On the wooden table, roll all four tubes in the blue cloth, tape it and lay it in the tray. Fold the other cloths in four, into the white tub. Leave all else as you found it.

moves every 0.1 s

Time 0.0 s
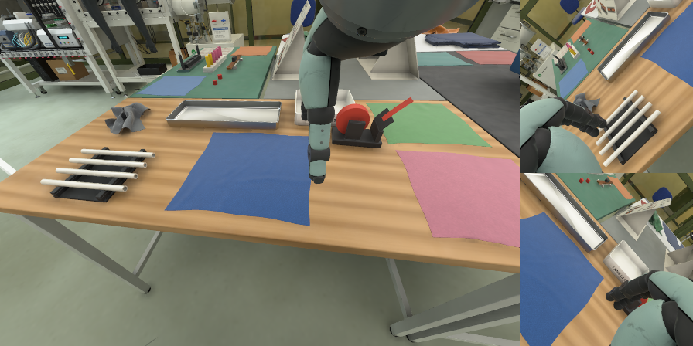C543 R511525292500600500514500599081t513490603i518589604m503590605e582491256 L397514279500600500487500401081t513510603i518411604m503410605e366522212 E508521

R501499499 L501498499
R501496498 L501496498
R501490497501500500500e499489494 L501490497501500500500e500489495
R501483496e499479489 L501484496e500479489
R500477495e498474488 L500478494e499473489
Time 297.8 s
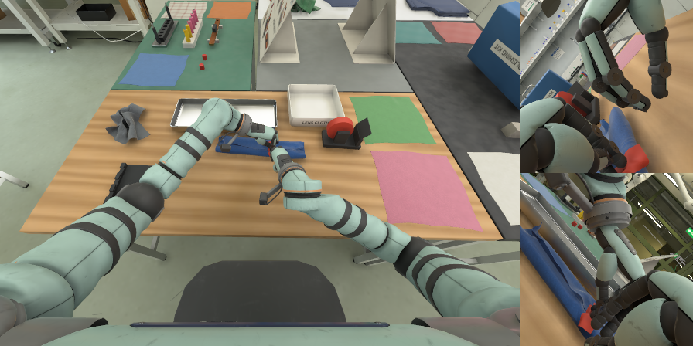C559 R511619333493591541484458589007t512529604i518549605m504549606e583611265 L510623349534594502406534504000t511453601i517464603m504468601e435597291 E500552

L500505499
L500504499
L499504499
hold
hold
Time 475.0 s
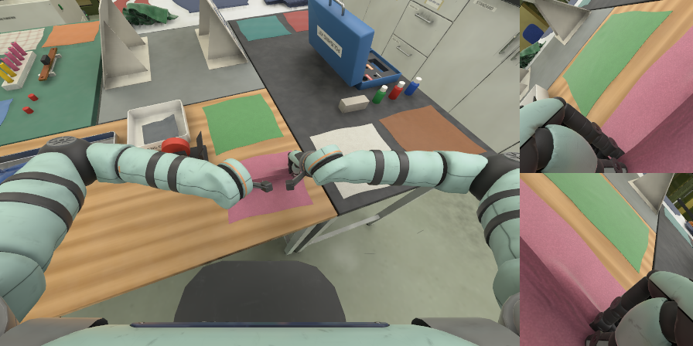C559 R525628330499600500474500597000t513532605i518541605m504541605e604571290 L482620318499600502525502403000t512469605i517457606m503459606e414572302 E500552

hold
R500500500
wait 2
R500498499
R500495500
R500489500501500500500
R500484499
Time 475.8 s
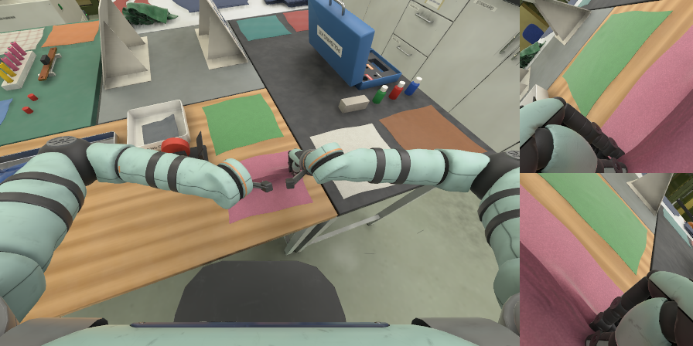C559 R525626330499600501474499597000t513532605i518541605m504541605e604569290 L482620318499600502525502403000t512469605i517457606m503459606e414572301 E500552

R500484499
R499486499501501500500
R499490499
R500494500
hold
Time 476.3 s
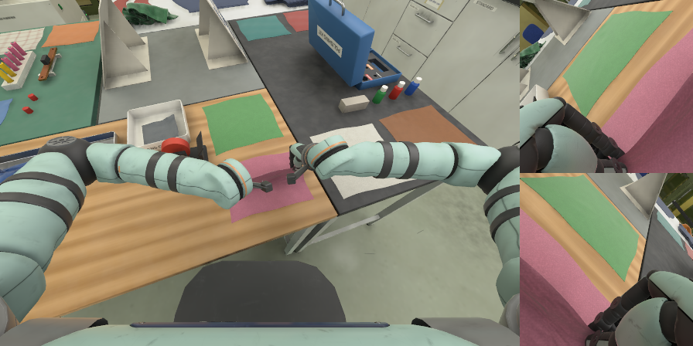C559 R525620330499600502475498597000t513532605i518541605m504540605e604567291 L482620318499600502525502403000t512469605i517457606m503459606e414572301 E500552

hold
hold
R499495499 L499495500
R498490501 L499491502
R498483504501501500500 L497484506501501500500
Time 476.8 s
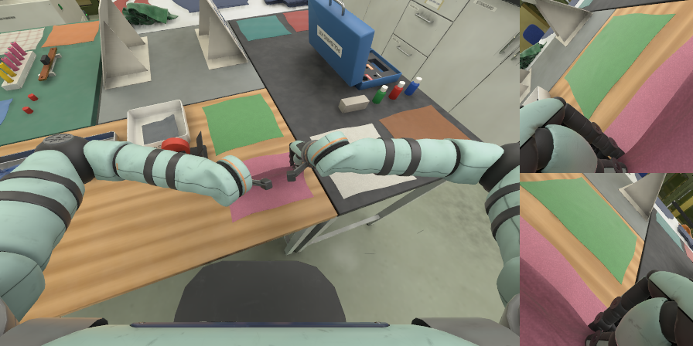C559 R525617331499600502475498597000t513532605i518541605m504540605e604565292 L481617319499600502525502403000t512469605i517457606m503459606e414571302 E500552

R497477507e497485507 L495477510501502500500
R496471509501502500500e495481509 L495471513502502500500
R495468510502503500500e495482508 L494468514502502500500
R495469513502502500500e494483508 L494468517501502500500
R495472516502502500500 L493471520502502501500
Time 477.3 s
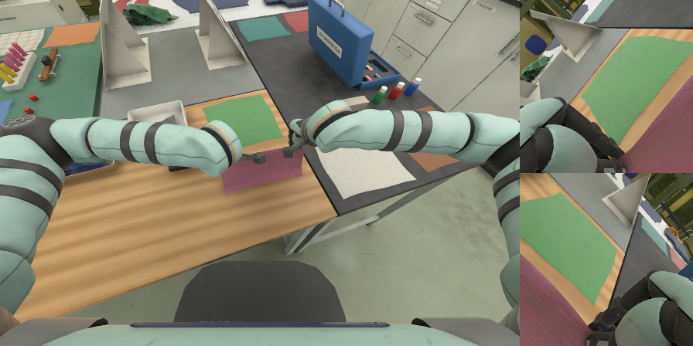C558 R523602338499600505479495598000t513532605i518541605m504540605e602556296 L479602328499600504521504402000t512469605i517457606m503459606e409561303 E500552

R494476522502502501500 L493476524
R493480526502501501500 L493480528503501500500
R494486527503500500500 L493487528503501500500
R494491527503500500500 L493492527503500501500
R495494522502500501500 L495494523
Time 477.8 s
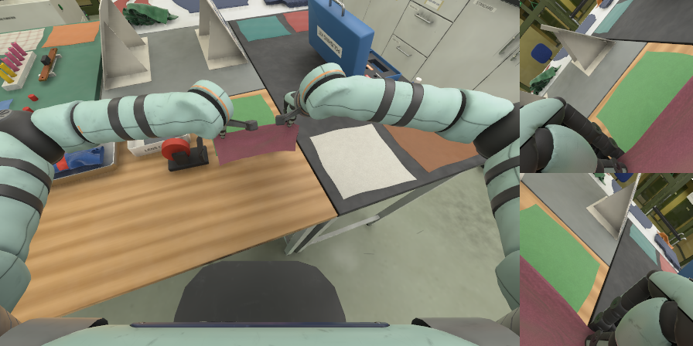C559 R520595353499600508480492598000t513532605i518541605m504540605e596553300 L475595343498600508520509402000t512469605i517457606m503459606e407558302 E500552

R496495517502500501500 L496495517502500500500
R498496511 L497496510502500500500
R499497506 L498497506
R499498502501500500500
hold
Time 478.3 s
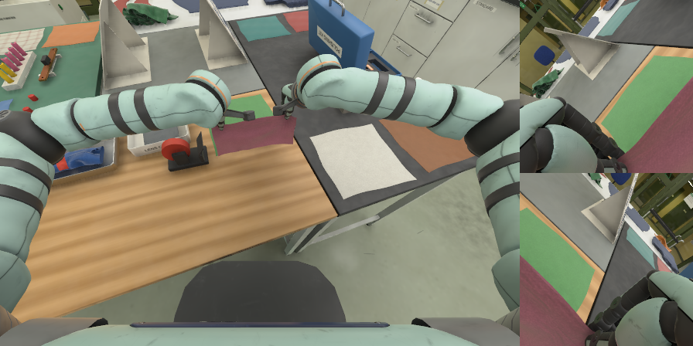C559 R519594358498599510480490597000t513532605i518541605m504540605e594553302 L474594348498599510520510403000t512469605i517457606m503459606e407558302 E500552

hold
hold
hold
hold
hold
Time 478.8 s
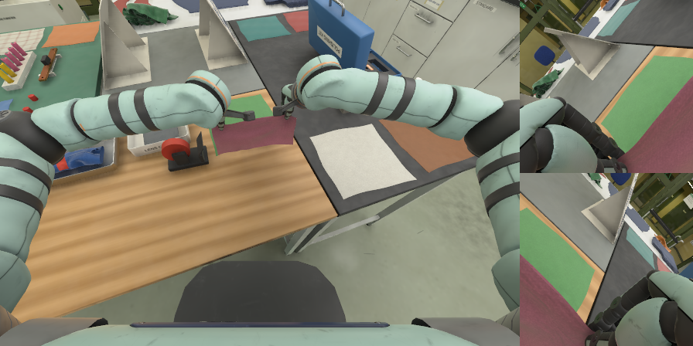C559 R519594358498599510480490597000t513532605i518541605m504540605e594553302 L474594348498599510520510403000t512469605i517457606m503459606e407558302 E500552

hold
hold
hold
R500501499501500500500 L500501499501500500500
R500505498 L500505498
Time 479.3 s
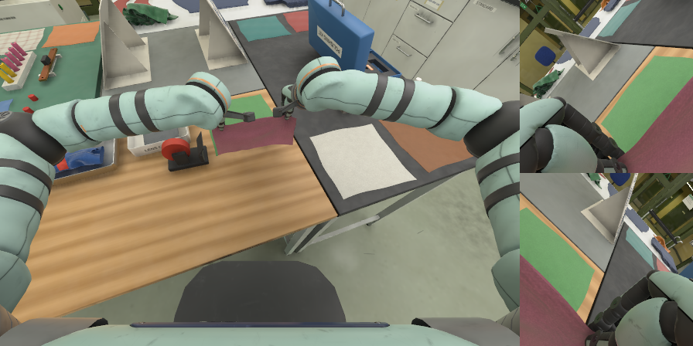C559 R519595358498599511480489597000t513532605i518541605m504540605e594553302 L474595348498599511520511403000t512469605i517457606m503459606e407558302 E500552

R501511495502500501500 L501511495502500500500
R502515492504500501500 L502516491504500501500
R503515485504500501500 L503515484505500501500
R505514478504500501500 L504513478504500501500
R505514475505500501500 L505514476504500501500
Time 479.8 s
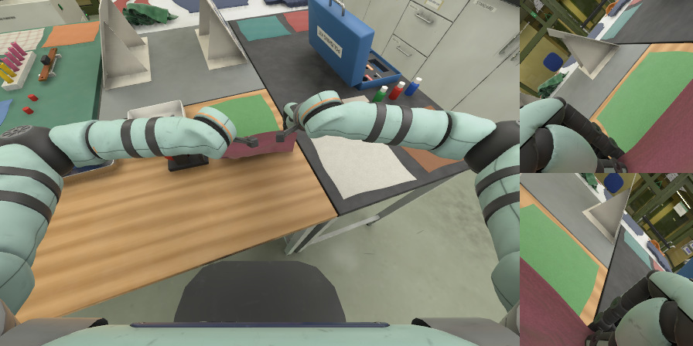C559 R520603350496598518480482596000t513532605i518541605m504540605e598560298 L475603341497598518520518404000t512469605i517457606m503459606e407564301 E500552

R505515476505500501500 L505516476504500501500
R505517478504500501500 L505516478505500502500
R504518479504500501500e507514490 L504518479505500502500
R504519479504500501500 L504519479504500501500
R504518479505500500500 L504518479504500501500
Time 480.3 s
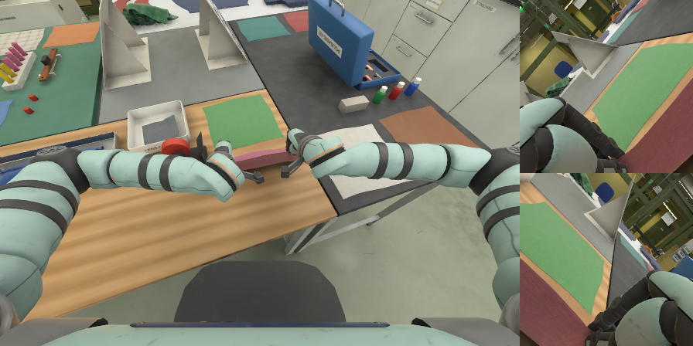C558 R523614339494596526480473594000t513532605i518541605m504540605e603569292 L478614330494596527519527406000t512469605i517457606m503459606e409575298 E500552

R504518479505500500500 L504518479504500501500e506529488
R504518479504500501500 L504518479504500501500e506535482
R504517480504500501500 L504517480505500501500e505533480
R503515482504500501500 L504515482505500501500e505528481
R502512485503500501500 L503512485503500501500e504521484
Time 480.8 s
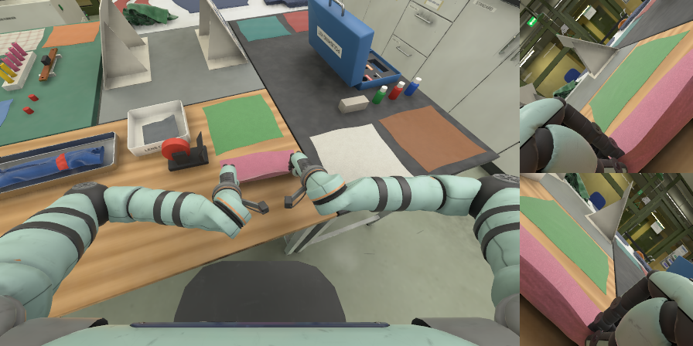C558 R524623329493594534481465592000t513532605i518541605m504540605e606578284 L480623320493594534519535408000t512469605i517457606m503459606e412592289 E500552

R502509489503500501500 L502509488502500501500e503515488
R501506492502500500500 L501505492502500500500e501510491
R501503495 L501503495502500500500e500507494
R500500497501500500500 L500501497e500503497
hold
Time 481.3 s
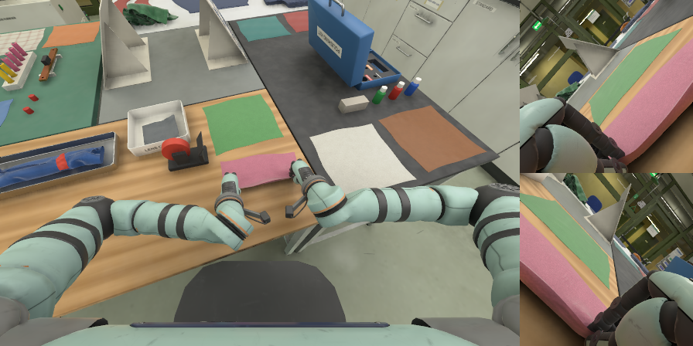C558 R525626326492593537481462591000t513532605i518541605m504540605e606582281 L480626317492593537519538409000t512469605i517457606m503459606e414598284 E500552

hold
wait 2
Rt502522491i498487494m500497498 Lt503477490i499514494m501507496
Rt501510496i500499499m500505500 Lt502489496i500503498m500498499e499502498
Rt500496499i500511500m500511500 Lt501504499i501491500m500490499
Rt500490499i500515500m500515501 Lt501509499i501486500m500486499
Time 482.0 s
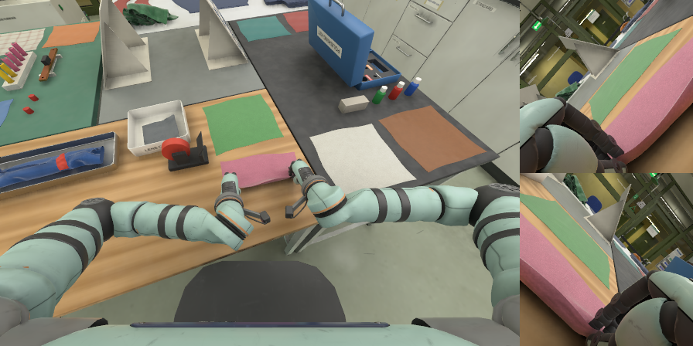C558 R525626326493593537481462591002t512532604i518546605m504547604e606582281 L480626317492593537519538409002t512469604i518454605m503453605e413599283 E500552

Rt501488500i499516500m500514501 Lt501512500i500485500m500486500
Rt500491500i499509500m500508500 Lt500508500i500491500m500492500
Rt500497500m500503500 Li500498500
Ri500499500
R500498499
Rm500499500 L500498499e500503497
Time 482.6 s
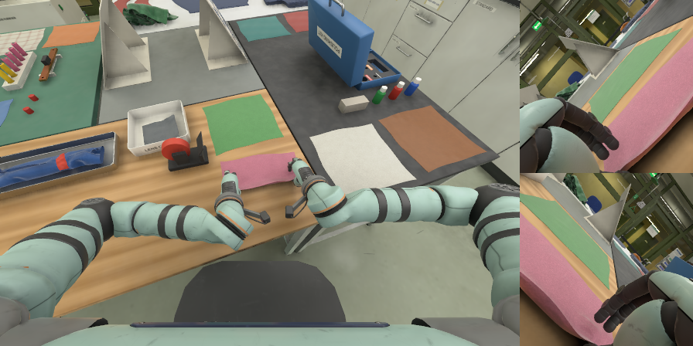C558 R525626326493593537481462591023t513522604i518557605m504557605e606582281 L480626317492593537519538409023t513478604i518443606m503443605e413599283 E500552

Le500505495
hold
Le500503497
hold
hold
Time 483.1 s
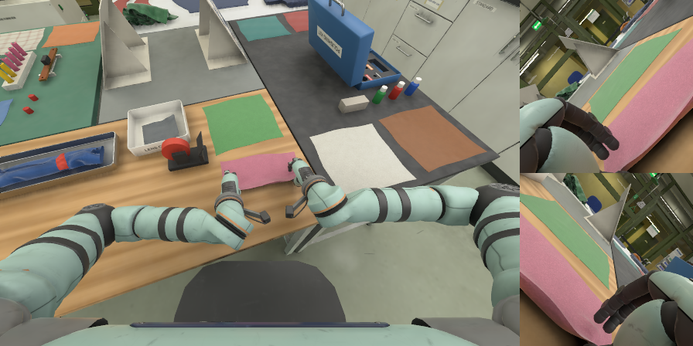C558 R525626326493593537481462591022t513522604i518556605m504556605e606582281 L480626317492593537519537409023t513478604i518444606m503443605e414601280 E500552

hold
R500494498499500500500t500494500i500506500m500506500 L500494497499500500500t500506500i500494500m500494500
R500489496498500500500 L500489496498500499500e501506493
R500483495497500499500 L500484497497501499500t500505500e502508491
R499479495495498498500 L499479499495503499500
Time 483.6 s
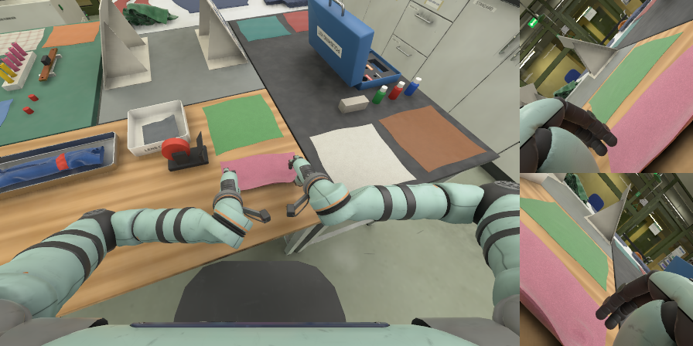C558 R525622325493594534481465592032t513517604i518562605m504562605e607580282 L480622316493594534518534408033t513483604i518438606m503438605e414603278 E500552

R498481497493494498500 L498481504493508499500
R497484499492490497500 L497485510492514500500
R496486501492489497500e504470512 L497486514492516500500
R495487502492489497500 L497486515492516500500
R494489501492488497500 L498488515492517500500
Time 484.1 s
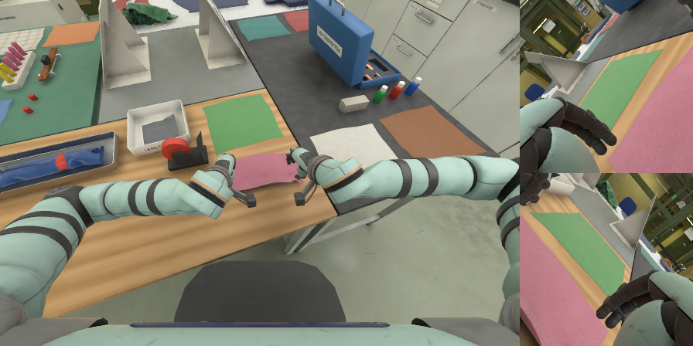C559 R524613324494598519464480591034t513516604i518562605m504562605e609566287 L480613321500598520495520402034t513484604i518438606m503437605e405588287 E500552

R493491499493486497500 L501490514492517500500
R493494499495484497500 L504492513494517500500
R492496499496483498500 L506496512496518501500e491478505
R491498499497482498500 L508499512497519501500
R491499499497482497500 L509500511496518501500
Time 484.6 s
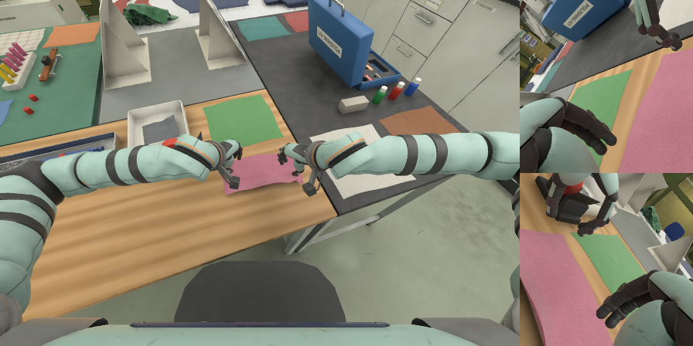C558 R519612324495600508437491577034t513516604i518562605m504562605e609557291 L482612329502600509462509408034t513484604i518438606m503437605e398575292 E500552

R490500498497482497500 L509500511496518501500
R490500498497482497500 L510500511497519501500
R490501498497482497500 L510501511497518501500
R489502498497481498500 L510501510497518501500
R489503498498481498500 L510503508498519501500
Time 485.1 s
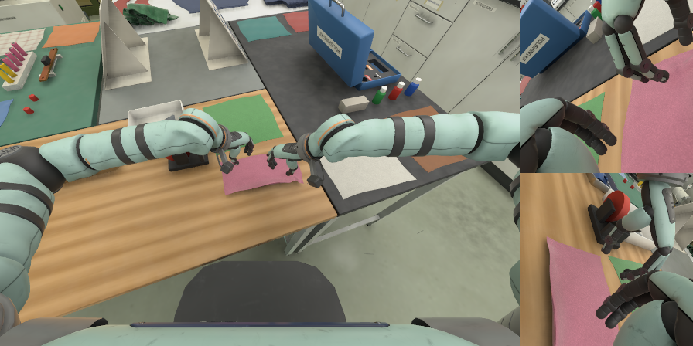C558 R514613324499600501414499550034t513516604i518562605m504562605e604551295 L488613335501600501432502427034t513484604i518438606m503437605e401570295 E500552

R489504498499481499500 L510504507499519501500
R488505498500482500500 L510505506500518500500
R487507498500482500500 L510506505500518500500
R488507498500481500500 L510508505500519500500
R488507498501481500500 L510508505500519499500
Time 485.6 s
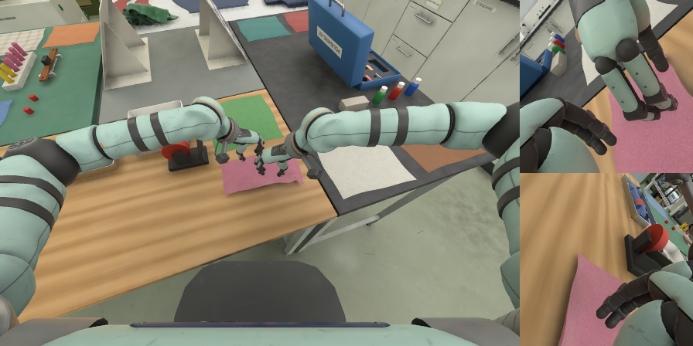C558 R507617323500600499401500517034t513516604i518562605m504562605e597551300 L494617339500600500410500455034t513484604i518438606m503437605e406569299 E500552

R488507498501482500500 L509506504501517499500
R489507498500484500500 L509506503501516500500
R492505498500487500500 L507505502501513500500
R494503499501490500500 L505503501500510500500
R496502499501493500500 L504502500500507500500
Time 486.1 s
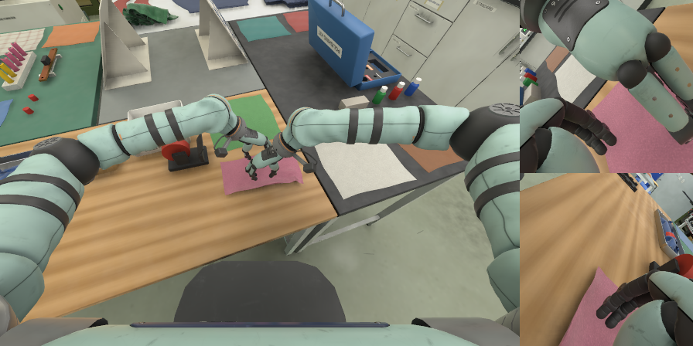C558 R502621323500600500401500489034t513516604i518562605m504562605e590557303 L498621341500600500402500482034t513484604i518438606m503437605e413572301 E500552

R498501498500496500500 L502500500501504500500
L501499499
hold
hold
R500501499 L500501499
R500503500 L500503499
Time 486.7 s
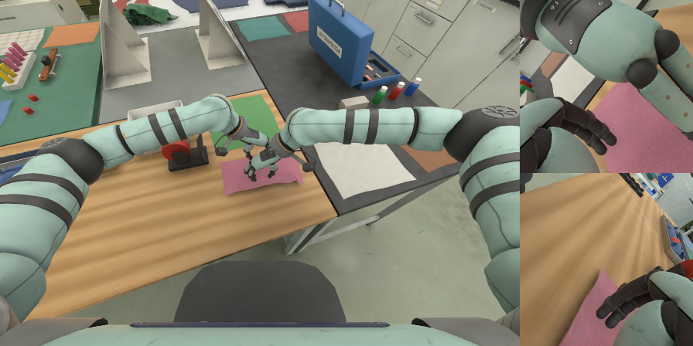C558 R501622323500600500401500485034t513516604i518562605m504562605e589558303 L499622341500600500401500485034t513484604i518438606m503437605e414572301 E500552

R501507500500500501500 L499507499500500499500
R501511499 L499510499
R501511499500500501500 L500510499500500499500
R501508499500500501500 L500508499500500499500
R500505499500500501500 L500505499
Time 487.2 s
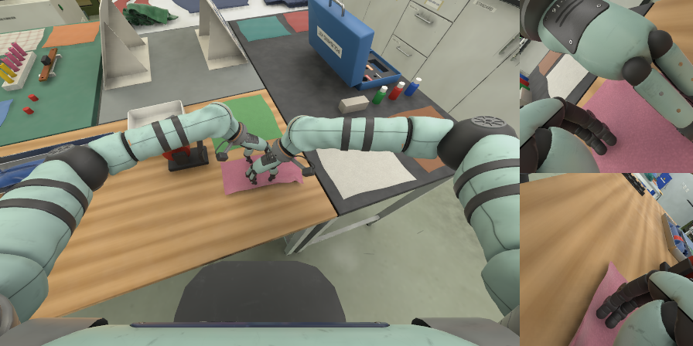C558 R502627323498600500401498485034t513516604i518562605m504562605e589562302 L498627341502600500401502485034t513484604i518438606m503437605e414576300 E500552

R500502499 L500502499
R500500499
hold
hold
Rt500505500i500495500m500495500 L500500499t500495500i500506499m500504500
R500500499
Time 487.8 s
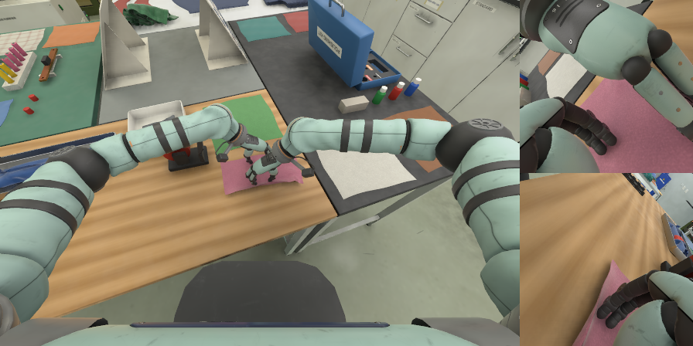C558 R502628323498600500401498485033t513516604i518562605m504562605e589563302 L498628342502600500401502485033t513484604i518439605m503438605e414576300 E500552

Ri500495500m500495500 Li500505500m500504500
Rt500504500i500495500m500495500 Lt500496500i500504500m500504500
Rt500504500i500495500m500495500 L500500499500500499500t500496500m500504500
Ri500495500m500495500 Li500504500m500504500
Rt500504500i500494500m500495500 Lt500496500i500504500m500504500
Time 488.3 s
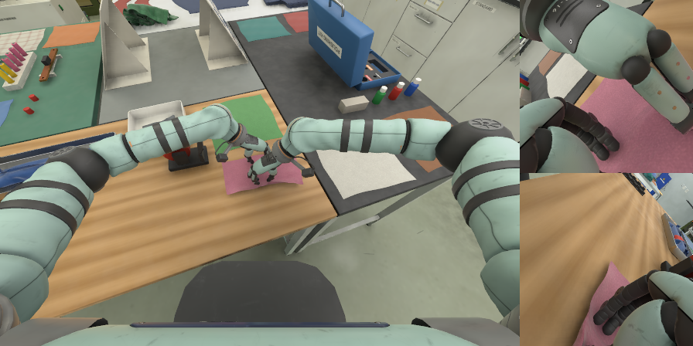C558 R502628323498600500401498485020t512521604i518554606m504553605e589563302 L498628342502600500401502485022t512479604i518446605m503444605e414577300 E500552

Rt500505500i500494500m500495500 Lt500495500i500504500m500504500
Ri500494500m500495500 Li500504500m500504500
Rt500506500i500493500m500495500 Lt500495500i500504500m500504500
Rt500506500i500493500m500495500 Lt500495500i500504500m500504500
Rt501506500i500492499m500495500 Lt500495500i500505500m500504500
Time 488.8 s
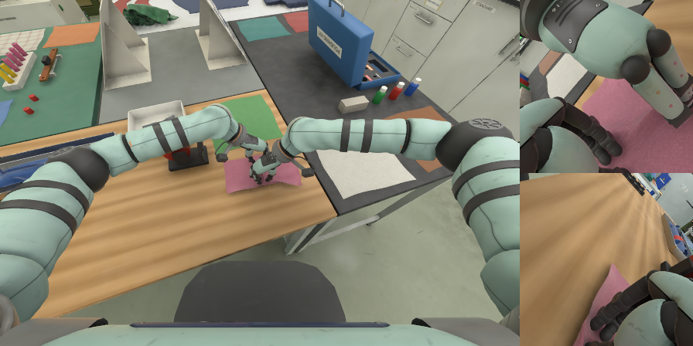C558 R502628323498600500401498485009t512525605i518547607m504546605e589563302 L498628342503600500401503485011t512474605i518452605m503450605e414577300 E500552

Rt501506500i500491498m500495500 Lt500494500i500505500m500505500
Rt501507500m500495500 Lt500494500i500505500m500505500
Rt501502499m500495500 Lt501494500i500505500m500505500
Rt502512496i499492497m500497498 Lt501494500i500505499m500505500
Rt503522492i497486494m500495497 Lt500494500i500505499m500505500
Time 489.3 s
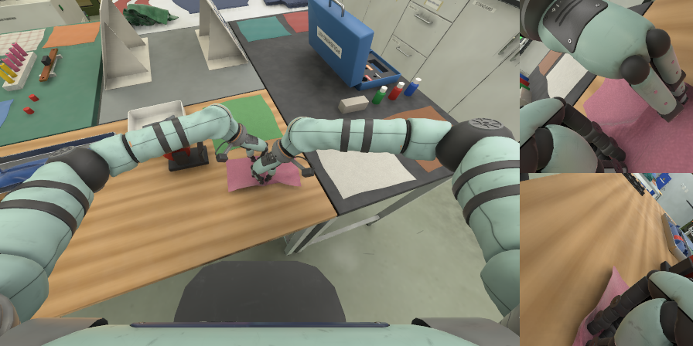C558 R502628323498600500401498485001t512527605i519542605m504539605e589563302 L498628342503600500401503485000t513468605i518458605m503457605e414577300 E500552

R500501499t504529488i497482491m501493495 Lt500493499m500505500
L501501499t500492499m500504500
Lt501487496i499507497m500503498
Ri497483491 Lt502477491i498512494m501506496
Lt504469486i497517491m501509495
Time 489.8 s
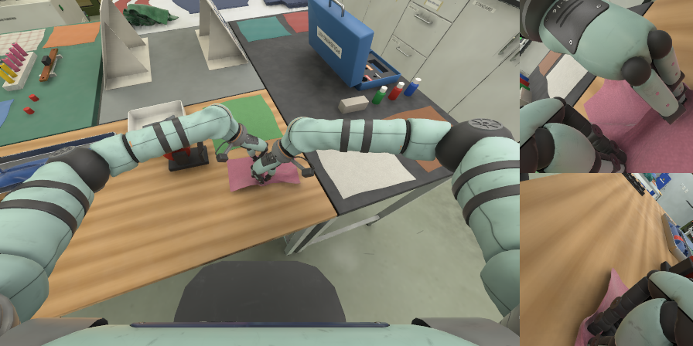C558 R502628323498600500401498485000t511529605i518541605m504540605e589563302 L499628342503600500401503485000t512464605i518461605m503461605e414577300 E500552

hold
hold
hold
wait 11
R500499499 L500498499
R500496499 L500496499
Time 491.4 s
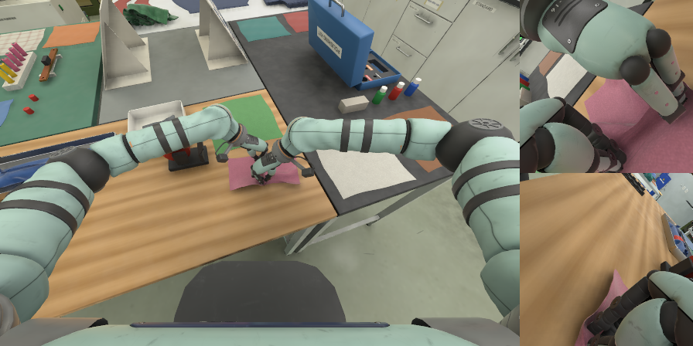C558 R502628323498600500401498485000t512529605i518541605m504540605e589563302 L499628342503600500401503485000t511461605i518460605m504462605e414577300 E500552

R500492499 L500491499500500501500i497517491
R500488499500500499500 L500487499
R499485499e499487504 L500485499500500501500
R499484498501500499500 L500485499500500501500
R500486499 L500487499500500501500t501502500i499498501m499497500
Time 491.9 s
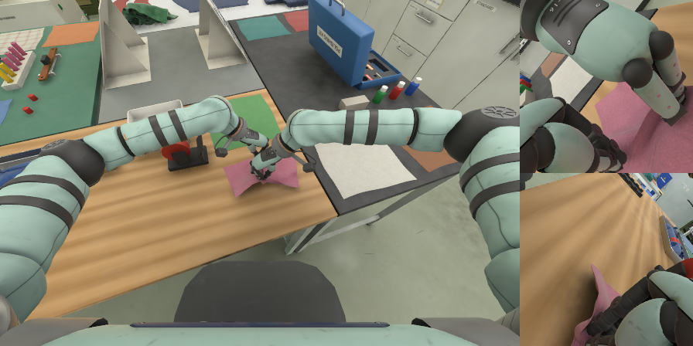C559 R502622323499600500401499485000t511530605i518539605m504540605e590557303 L499622341501600500401501485000t511461605i518461605m504462605e414573301 E500552

R500489499500500499500 L500489499
R500493499 L500493499
R500496499 L500495499t501500499i500499500m500498500
R500497499 Lt501499499i501500500
hold
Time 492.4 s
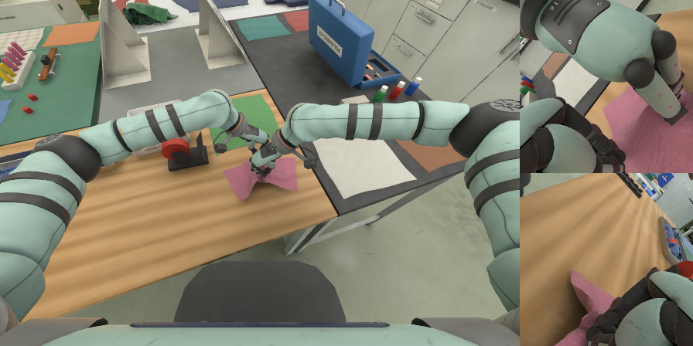C559 R502619323500600500401500485000t511532604i517536603m504540604e590555303 L499619341500600500401500485000t511465605i518459605m503459605e413571301 E500552

Lt501496499i501500500m500501500
Lm500501500
Lt501497499
Lt501498499i500499500
hold
hold
Lt501497499
hold
hold
hold
hold
hold
hold
hold
hold
hold
Lt500497499
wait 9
Li501498501
hold
hold
hold
hold
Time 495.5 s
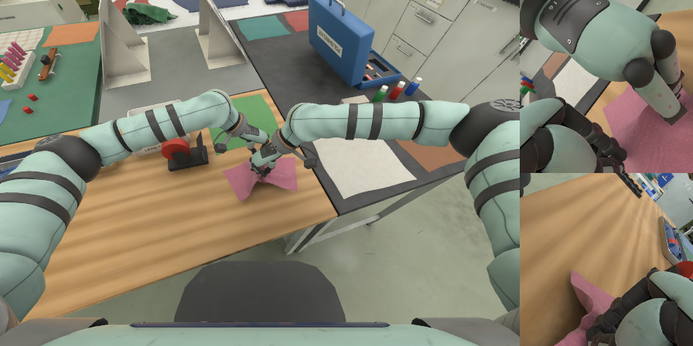C559 R502619323500600500401500485000t511532604i517536603m504540604e590555303 L499619341501600500401501485000t511465604i519458606m503459605e413571301 E500552

hold
Li499501500
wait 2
Lt500496498i499502499m500501499
hold
Lt500499499i500499500m500499500
L500499498t500511501i502488502m500488501
L500500498t500524501i502478501m499480501
L500501498t500527501i501474500m500478501
L500502498t500519500i499481499m501486500
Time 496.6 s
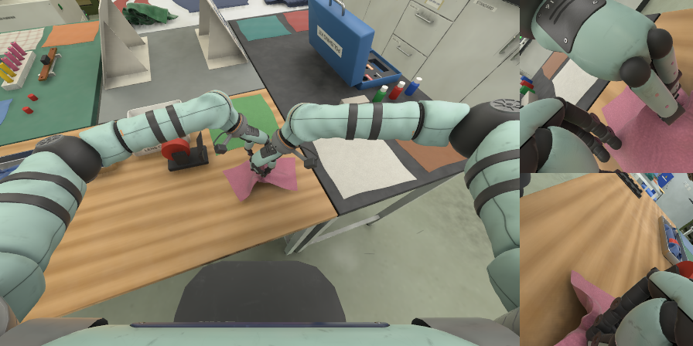C559 R502619323500600500401500485000t511532604i517536603m504540604e590555303 L499619341501600500401501485029t511483605i520440607m503441606e413571301 E500552

L500503497t501509499i498490499m501489499
L500503497500500499500
L500503497
L500503498501500499500t501500500
L500502498
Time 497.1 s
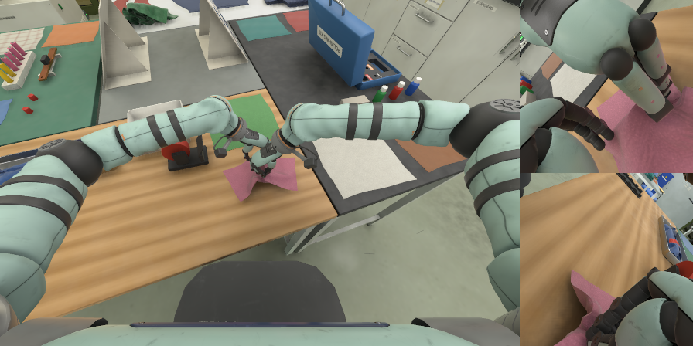C559 R502619323500600500401500485000t511532604i517536603m504540604e590555303 L499622340502600500401502485048t512491604i518430606m504431605e413573300 E500552

L501501498
L500501498
L500501498
hold
L500499499500500499500
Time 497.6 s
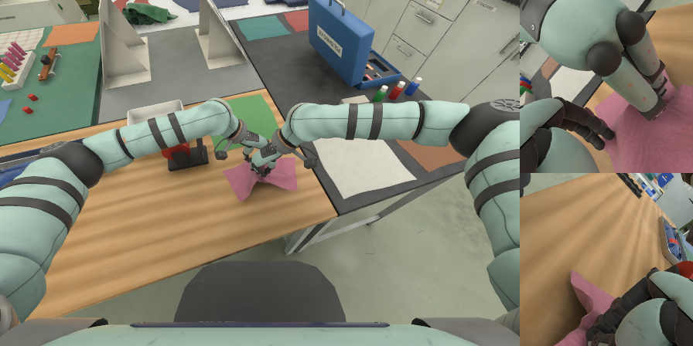C559 R502619323500600500401500485000t511532604i517536603m504540604e590555303 L499623340502600501401502485048t512491604i518430606m504431605e413574300 E500552

L500499499
L500499499500500500500
hold
hold
L500500498
L500502498
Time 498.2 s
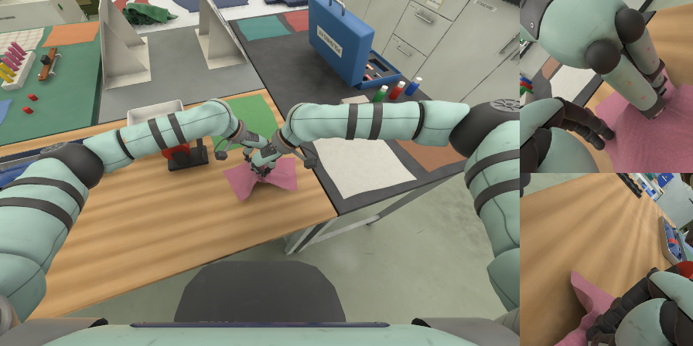C559 R502619323500600500401500485000t511532604i517536603m504540604e590555303 L499623340503600500401503485048t512491604i518430606m504431605e413574300 E500552

L500505499
L500507499
L500507499
L499505499
L499503499
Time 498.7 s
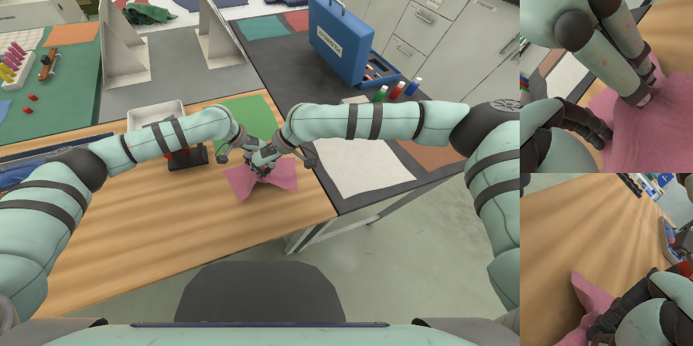C559 R502619323500600500401500485000t511532604i517536603m504540604e590555303 L499627340503600500401503485048t512491604i518430606m504431605e413576299 E500552

L500501499
L500501499i499501499
hold
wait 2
Lt500496500i500504500m500504500
Lt500495500i500505500m500505500
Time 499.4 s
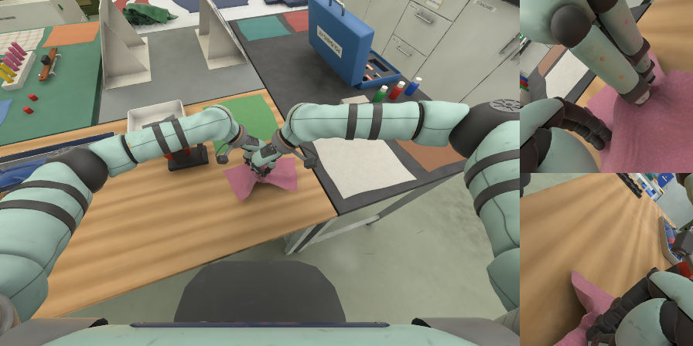C559 R502619323500600500401500485000t511532604i517536603m504540604e590555304 L499628340502600501401502485047t513491604i517431605m504431605e414577299 E500552

hold
Lt500495500i500504500m500505500
Lt500495500i500504500m500505500
Lm500505500
Lt500495500i500504500m500505500
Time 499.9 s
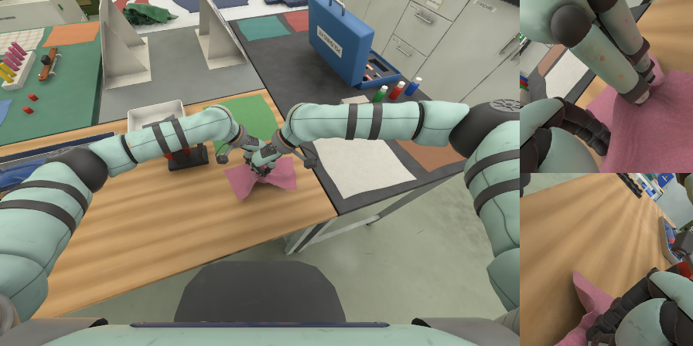C559 R502619323500600500401500485000t511532604i517536603m504540604e590555304 L499628340502600501401502485037t513488604i517438605m504439605e414577299 E500552

Lm500505500
Lt500495500i500503500m500505500
Li500503500m500505500
Lt500495500m500505500
Lt500495500i501503500m500505500
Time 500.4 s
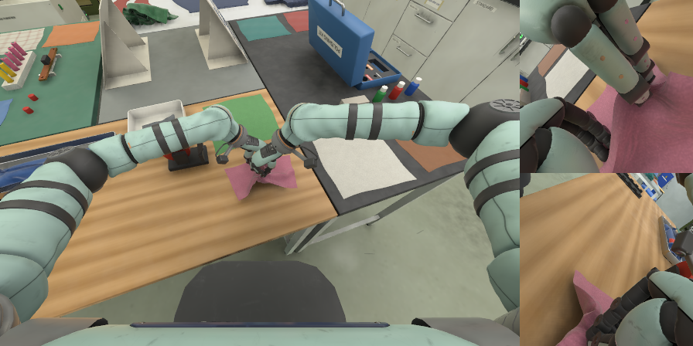C559 R502619323500600500401500485000t511532604i517536603m504540604e590555304 L499628340502600501401502485028t512485604i517443605m504446605e414577299 E500552

Lt500495500m500505500
Lt500495500i500503501m500505500
Lt500495500i500503501m500505500
Lt500495500i500504500m500505500
Lt501494500i500506500m500505500
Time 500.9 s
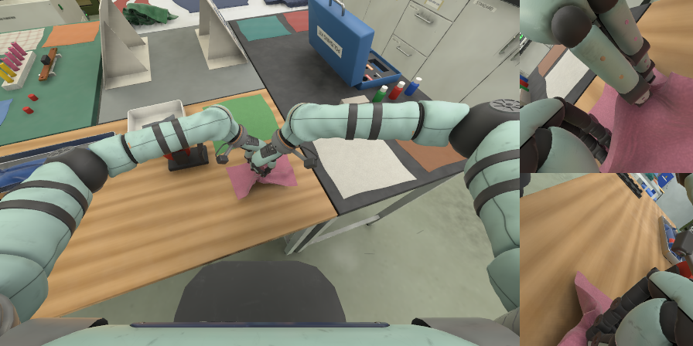C558 R502619323500600500401500485000t511532604i517536603m504540604e590555304 L499627340502600501401502485019t512481605i518447606m504453606e414577299 E500552

Lt501494500i500506500m500505500
Lt501494500i500505500m500505500
Lt500494500i500506500m500506500
Lt500493500i500506500
Lt500497499i500507499m500504499
